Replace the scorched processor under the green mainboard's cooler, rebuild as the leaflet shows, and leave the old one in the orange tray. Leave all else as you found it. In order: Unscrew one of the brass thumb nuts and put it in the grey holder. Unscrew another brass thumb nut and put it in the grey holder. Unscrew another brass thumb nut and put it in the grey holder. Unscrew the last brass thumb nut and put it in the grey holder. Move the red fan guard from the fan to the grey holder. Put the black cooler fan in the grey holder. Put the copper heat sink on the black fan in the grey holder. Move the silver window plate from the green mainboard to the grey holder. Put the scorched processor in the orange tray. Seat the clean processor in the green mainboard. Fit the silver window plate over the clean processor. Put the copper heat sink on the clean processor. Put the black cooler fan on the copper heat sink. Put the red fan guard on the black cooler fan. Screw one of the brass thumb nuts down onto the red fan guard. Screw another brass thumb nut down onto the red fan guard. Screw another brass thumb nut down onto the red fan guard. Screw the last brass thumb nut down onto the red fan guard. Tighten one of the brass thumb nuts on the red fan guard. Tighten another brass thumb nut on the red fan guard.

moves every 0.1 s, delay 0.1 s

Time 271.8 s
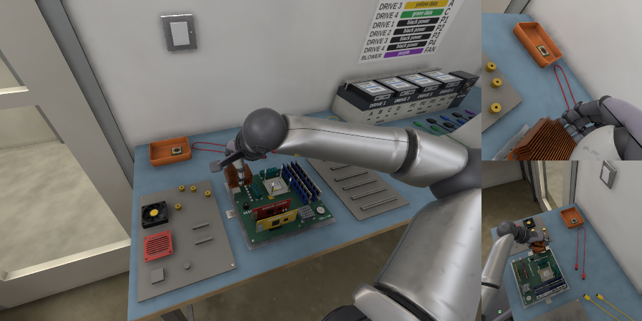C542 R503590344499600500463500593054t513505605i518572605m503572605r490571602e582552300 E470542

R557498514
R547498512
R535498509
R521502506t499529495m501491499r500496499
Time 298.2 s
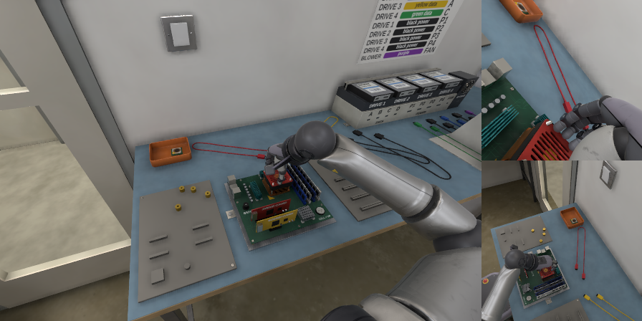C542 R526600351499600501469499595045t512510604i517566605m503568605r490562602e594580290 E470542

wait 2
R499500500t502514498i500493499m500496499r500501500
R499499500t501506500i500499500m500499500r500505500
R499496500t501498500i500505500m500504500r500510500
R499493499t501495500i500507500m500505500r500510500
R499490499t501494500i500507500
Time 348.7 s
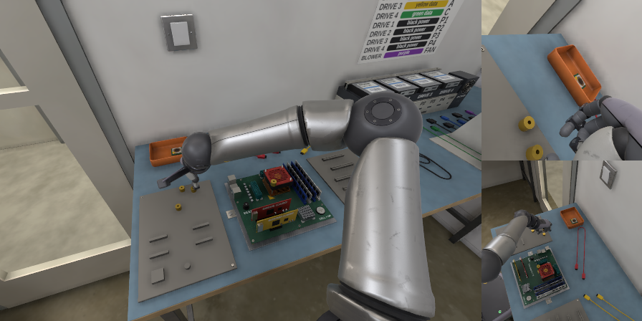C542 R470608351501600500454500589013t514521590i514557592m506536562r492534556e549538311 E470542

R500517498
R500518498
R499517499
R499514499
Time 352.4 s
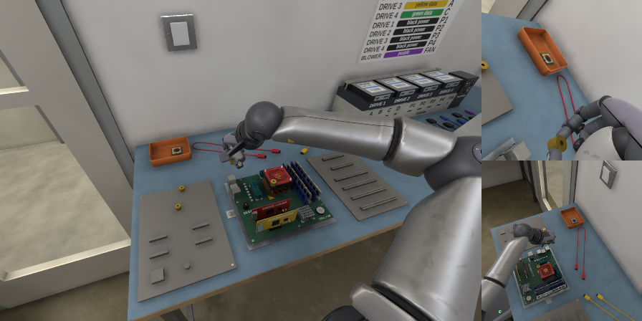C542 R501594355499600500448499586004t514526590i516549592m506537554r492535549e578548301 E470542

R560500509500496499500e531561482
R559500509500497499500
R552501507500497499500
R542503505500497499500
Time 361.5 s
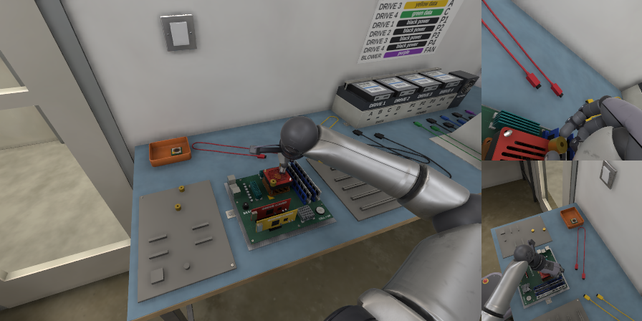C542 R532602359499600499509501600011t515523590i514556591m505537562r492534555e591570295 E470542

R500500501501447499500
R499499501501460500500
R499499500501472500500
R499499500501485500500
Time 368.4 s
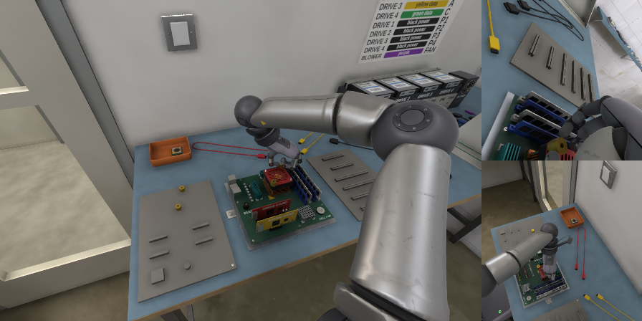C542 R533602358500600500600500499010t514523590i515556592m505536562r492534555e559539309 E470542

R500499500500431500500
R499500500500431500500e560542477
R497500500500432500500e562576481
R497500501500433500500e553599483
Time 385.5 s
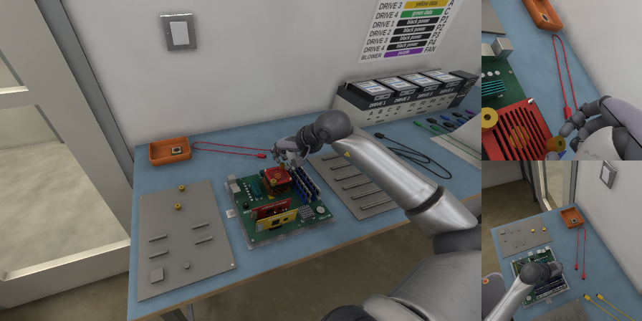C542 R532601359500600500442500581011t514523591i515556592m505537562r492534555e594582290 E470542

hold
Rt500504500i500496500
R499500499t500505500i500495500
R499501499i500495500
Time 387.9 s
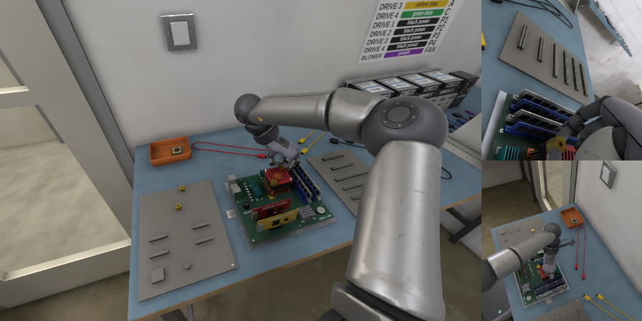C542 R532602358500600499594499466004t514527590i515548591m505538553r492535548e556538309 E470542

R498500501501570500500
R498500501501570500500
R498500501501569500500
R499500501501569500500
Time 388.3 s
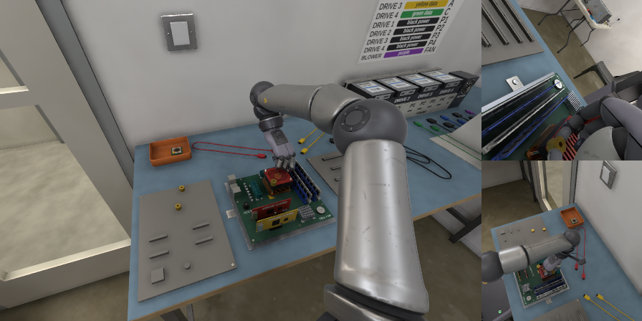C542 R531602358501600500535499406004t514527590i515549592m505538553r492536547e548541314 E470542

R499500502501570501500e537515496
R500500502501569501500e553519490
R500500501500563501500e558522485
R501500501500555501500e553520481
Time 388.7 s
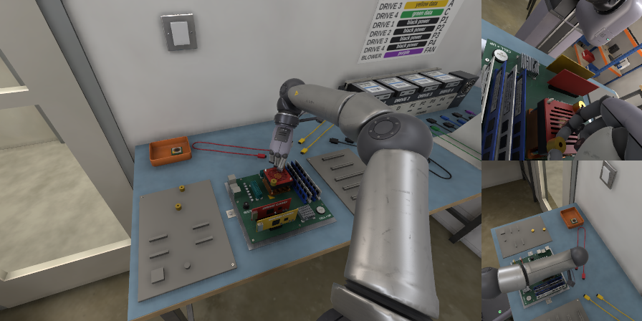C542 R531602359501600500453500412004t513527590i515549592m505538553r492536547e559546313 E470542

R500500501501548501500
R501500501501545501500
R501500501501542500500e539521477
R501500501501540500500
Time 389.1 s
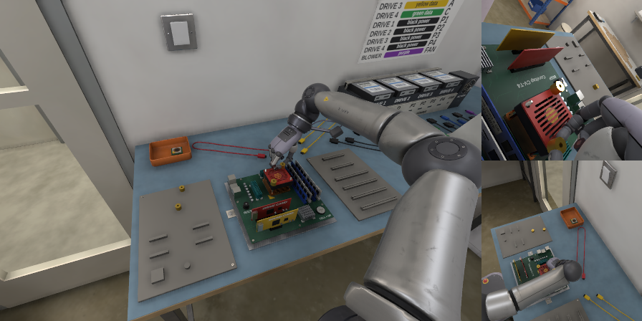C542 R531602359501600499411500453004t512527590i515549592m505538553r492536547e575551306 E470542

R501500501501536500500e532535481
R501500501502534501500
R501500501502530501500e522539485
R501500501502528501500t505514493
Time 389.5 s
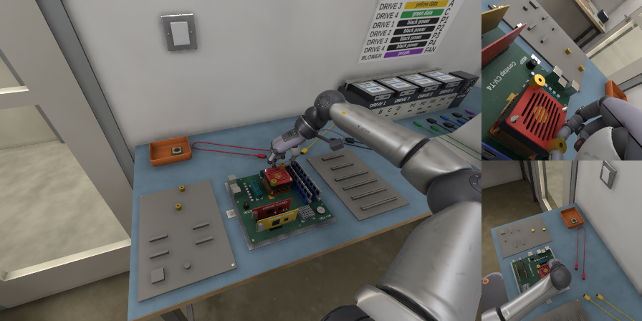C542 R532602359501600499400501496004t512527590i515549592m505538553r492536547e587562299 E470542

R501500501501523500500
R501499500501519500500
R501499500501512500500
hold
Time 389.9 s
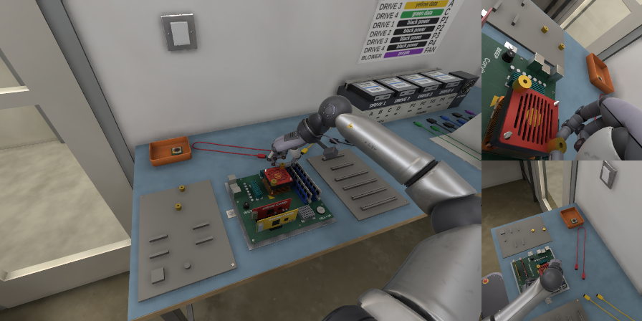C542 R532602359500600499403501523004t512527590i516549592m505538553r492536547e591571295 E470542

hold
hold
R500499499500500500500
hold
hold
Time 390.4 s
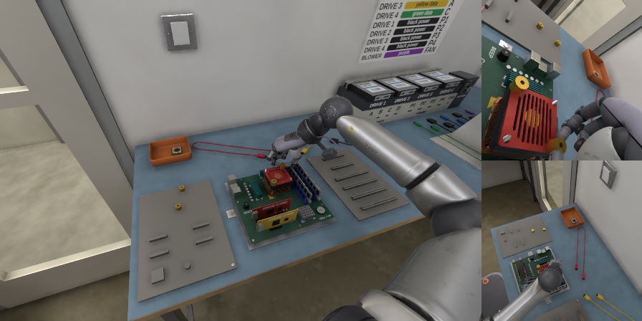C542 R532602359500600499403501526004t512527590i516549592m505538553r492536547e592573294 E470542

hold
Rt506512494i502488493
R501500500502499500500t503505498i501495498
Rt500499500i499500500
Rt499498500i499502500
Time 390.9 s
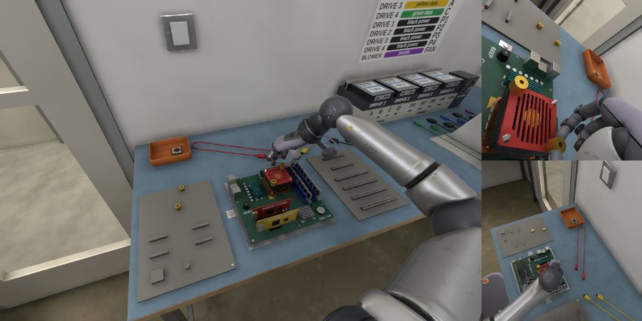C542 R532602359500600499403501525004t513527590i516549592m505538553r492536547e592572294 E470542

R500499500501499500500t499496500i499503500
R500498500t500495500i500504500
R499490500t501496500i499507499m500499503r500499503
R499483499t502498500m500499506r500499504
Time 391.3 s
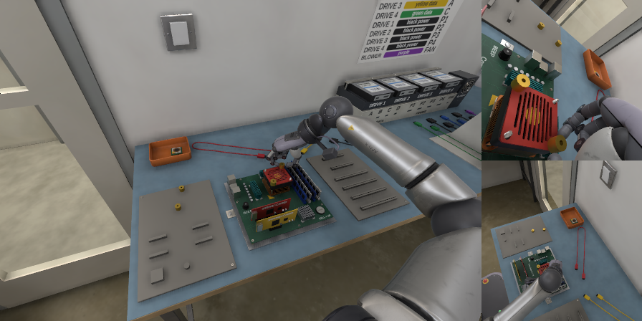C542 R532602360500600499403501524010t512522590i515553592m505538553r492536547e591572294 E470542

R498481499501498500500i499503500m500499506r500499504
R497485499500495500500m500500505r500499505
R497491500500490500500t501500500m500500504r500499504
R497495500500485500500
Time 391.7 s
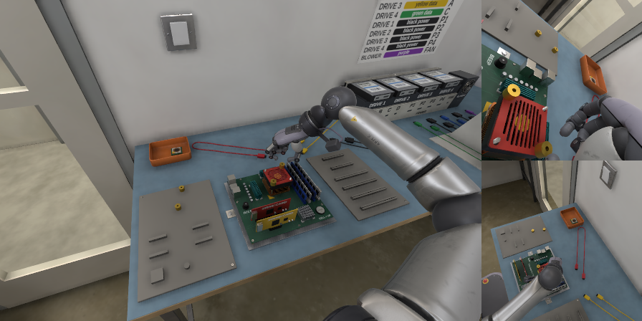C542 R531596360500600500402500521013t514521590i514558592m505536560r492534553e591570295 E470542

R498497500500483500500r500500502
R498498499500482500500
R498498499500483500500
R497499499500483500500e490491509
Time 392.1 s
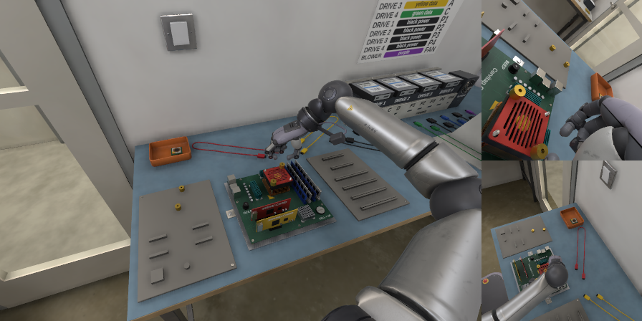C542 R531595360500600500400500500013t514521590i514558592m505536562r492534555e588564298 E470542

R497499499500483500500
R497499499500482500500
R497499499500480500500
R497498499500476500500
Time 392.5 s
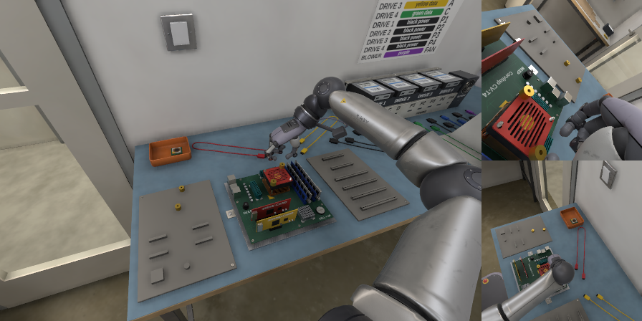C542 R530595359500600500402500479013t514521590i514558592m505536562r492534556e584560301 E470542

R495498499500465500500
R494498499500454500500
R492498499500444500500
R492498499500440500500
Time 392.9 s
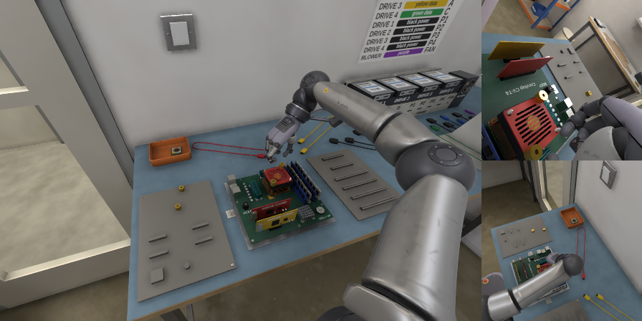C542 R529595359500600500422500438013t514521590i514558592m505536562r492534556e575555307 E470542

R492498498500443500500
R492498498500448500500e455483512
R493498498500451500500e452470504
R493496498500447500500e449464498
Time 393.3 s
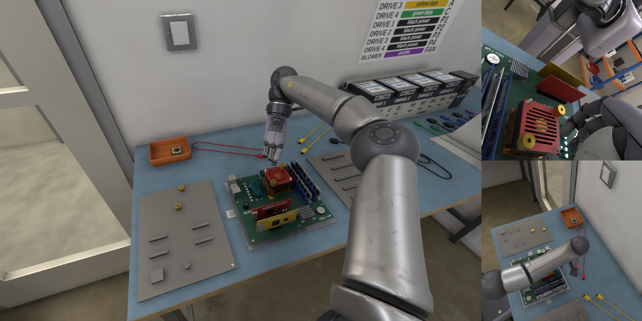C542 R526595359500600500479500402013t514521590i514558592m505536562r492534556e558551315 E470542

R494496498500441500500e458469494
R493496498500437500500e470475491
R493497498500436500500e485478489
R492497498500436500500e492476485
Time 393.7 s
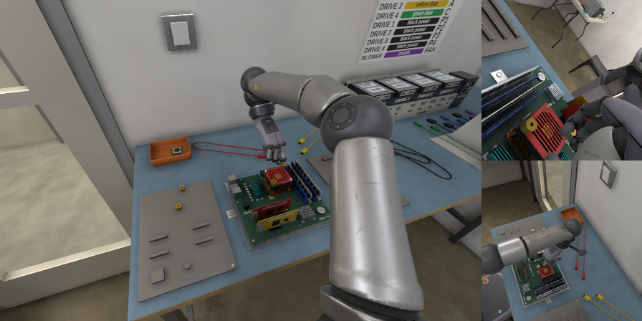C542 R524594359500600500549500413013t514521590i514558592m505536562r492534556e543540314 E470542

R489497498500436500500e494471480
R482498497500436500500e496472479
R473498495500436500500
R460499494500436500500
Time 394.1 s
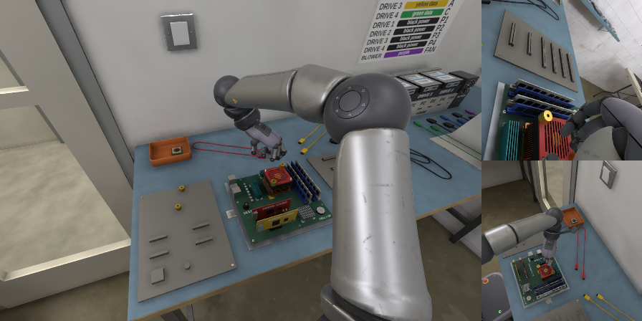C542 R520593358500600500597500474013t514521590i514558592m505536562r492534556e540530308 E470542

R449500493500436500500
R442501492500436500500
R440501491500436500500
R440501491500436501500
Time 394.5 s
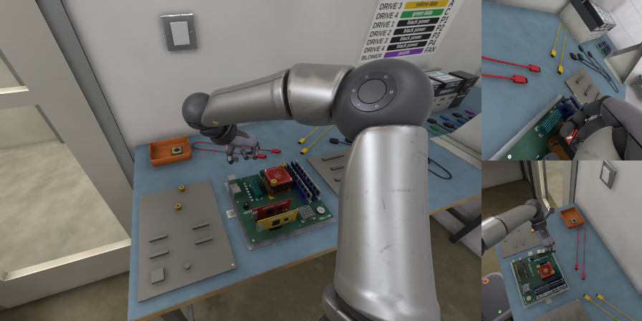C542 R502594356501600500586500551013t514521590i514558592m505536562r492534556e540525303 E470542

R441500492500437501500
R441500492500437501500
R442501492500437501500
R446503493500436501500
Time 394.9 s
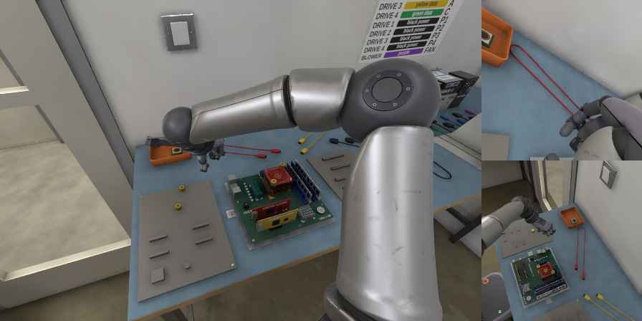C542 R481594354501600500524500597013t514521590i514558592m505536562r492534556e541525303 E470542

R453508494499441501500
R463520496500457501500
R472530497500474501500
R483533498
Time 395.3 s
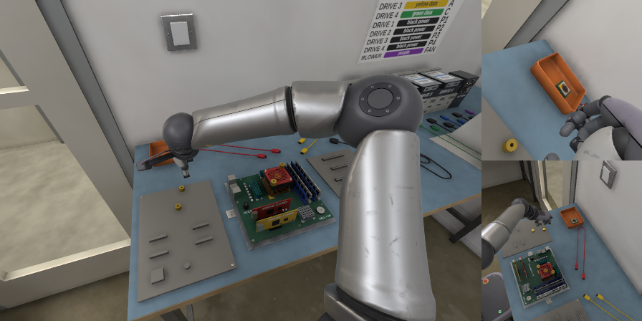C542 R465598352501600500460500592013t514521590i514558592m505536562r492534556e543531308 E470542

R492527499499496501500
R499516499
hold
hold
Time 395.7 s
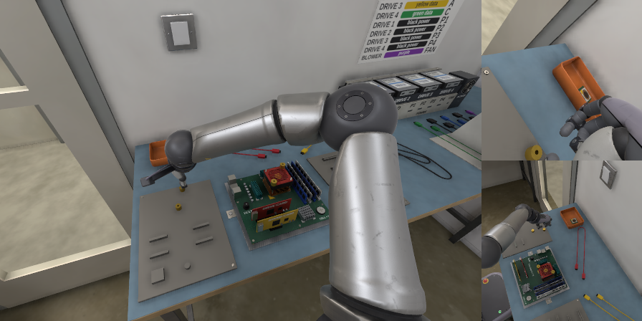C542 R462607351500600500454501589013t514521590i514558592m505536562r492534556e540535311 E470542

hold
hold
R499505499
R499512498
R499517498
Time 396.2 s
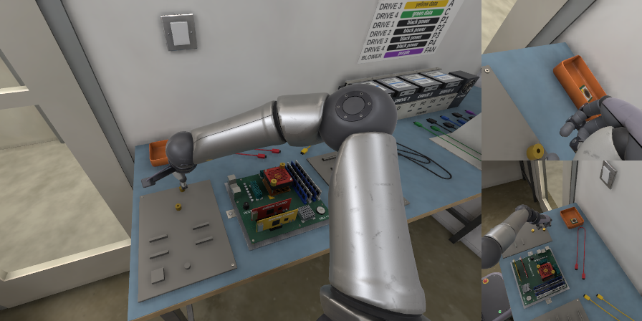C542 R462608351500600500454501589013t514521590i514558592m505536562r492534556e540535311 E470542

R499518498
R499517499
R500515499
R499509499
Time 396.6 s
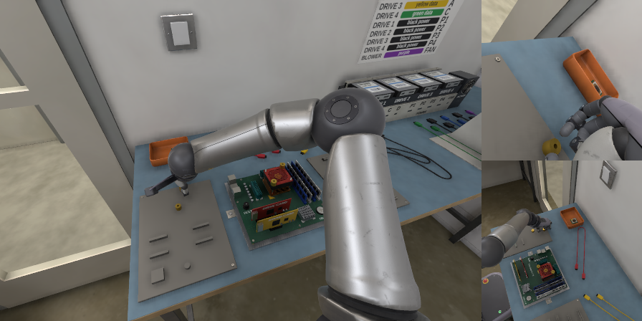C542 R462615351500600499454501589013t514521590i514558592m505536562r492534556e538537312 E470542

hold
hold
hold
Rt501505500i501495500
hold
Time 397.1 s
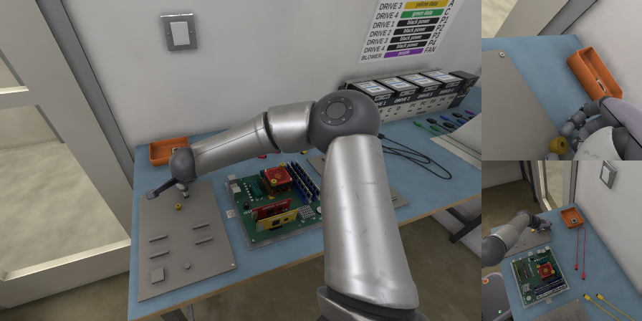C542 R462617351500600500454501589013t514521590i514557592m505536562r492534556e538538313 E470542

R500499499t500504500i500495500
Rt500502500i501495500
Ri501495500
Rt500502500i501495500
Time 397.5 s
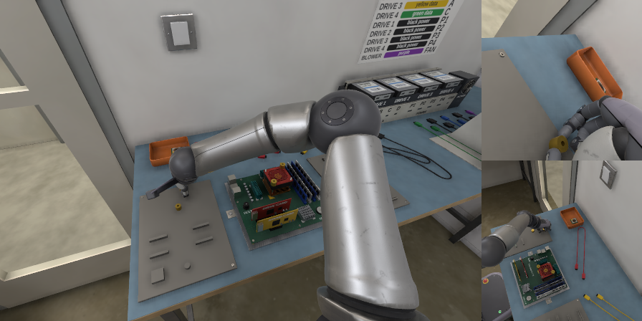C542 R462617351500600500454501589005t515526591i515551592m505536562r492534556e538538313 E470542

Rt500499499i500499499
Rt500502498i500497498m500500498r500500498
Rm500500497
Rt500504499i500496499r500500497
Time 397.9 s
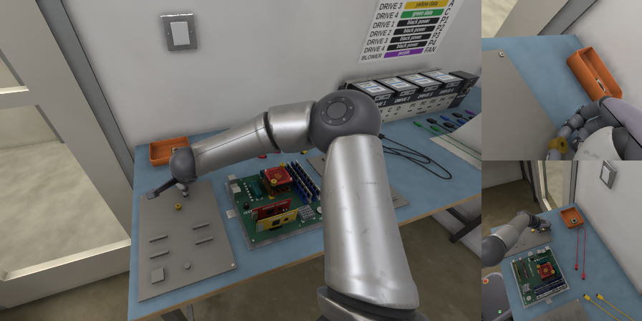C542 R462617351500600500454501589004t515526590i515549591m506536561r492534555e538538313 E470542

Rm500500497
Rt501504499i501496498r500500498
Rt501505499m500500497r500500498
Ri501496498r500500498
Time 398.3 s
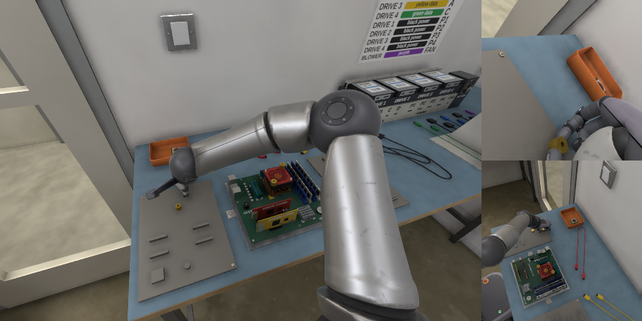C542 R462617351500600499454501589004t515526590i515549592m506537558r492534552e538538313 E470542

R499497499
R499492499m500501498r500501498
R499482499
R500470499
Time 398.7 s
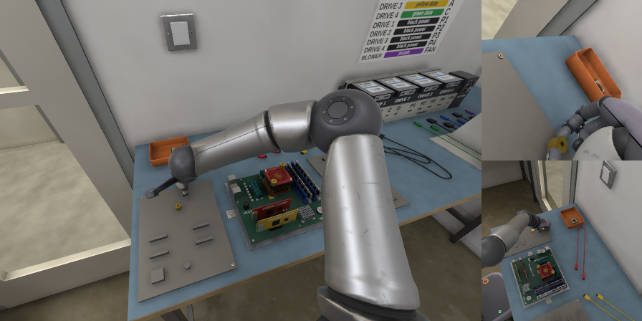C542 R462615351500600499454501589004t515527590i516549592m506537555r492534550e538537313 E470542

R503458499
R509449499r500501499
R522453498
R539465497500498500500
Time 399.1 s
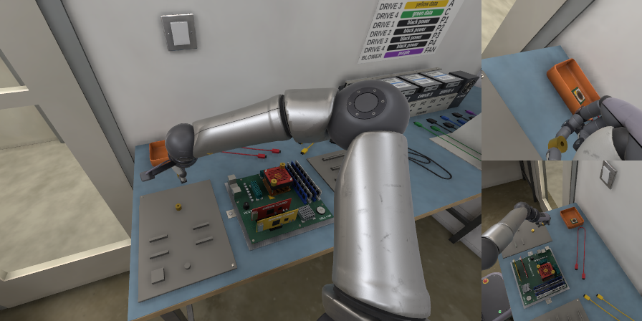C542 R464601351500600500454500589004t515527590i516549592m506538554r492535548e542533310 E470542

R553481497500497500500
R560492497500496500500
R562497496500496499500
R561499496500496499500e564539484
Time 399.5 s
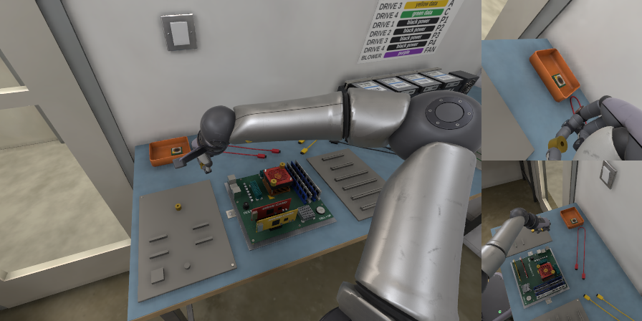C542 R482594350499600500451500587004t515527590i516549592m506538554r492536548e561534305 E470542

R561500496500496499500e562557485
R561501496500496499500e557575485
R561501496500496499500e548584482
R562500496500497499500e536582478
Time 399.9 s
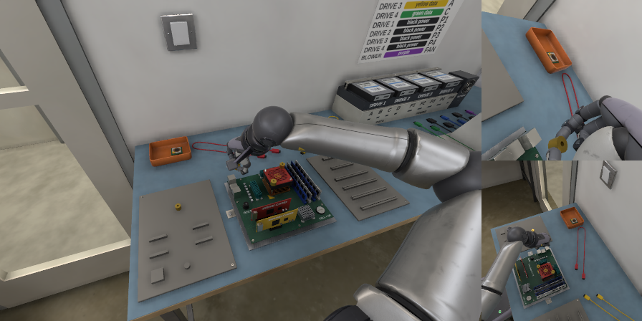C542 R504593349499600500447499585004t515527590i516549592m506538554r492536548e583552299 E470542

R561500497500497499500e527569474
R559500497500497499500
R554502498
R544503498499498499500
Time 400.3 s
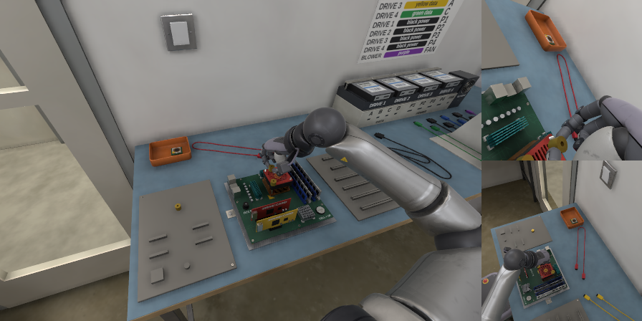C542 R525594348499600501443499582004t515527590i516549592m506538554r492536548e594579290 E470542

R530508499
R517514500
R507514500500500499500
R502509500
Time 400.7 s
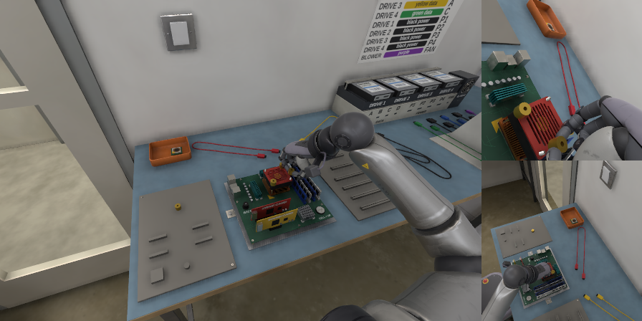C542 R536597348499600500442500581004t515527590i516549592m506538554r492536548e596589284 E470542

hold
hold
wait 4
R499502499
R499504499
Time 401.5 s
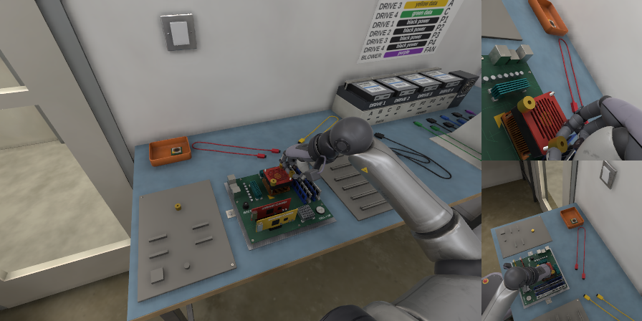C542 R536599348500600500442500581004t515527590i515549592m506538554r492536548e596591283 E470542

R499505499
R499505500
hold
hold
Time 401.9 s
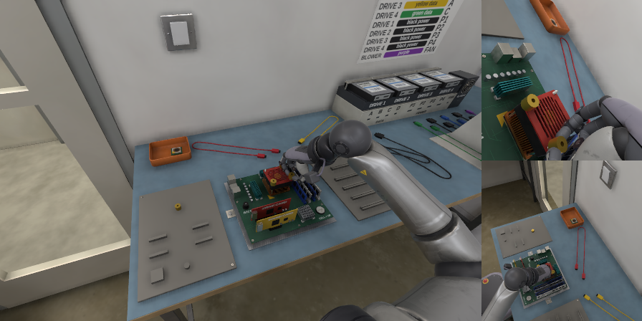C542 R536600348500600500442500581004t515527590i515549592m506538554r492536548e596591282 E470542

hold
hold
R499500499t500506497i501492496
R499501499t501509496i502490494
R499502500t501510496m500500499
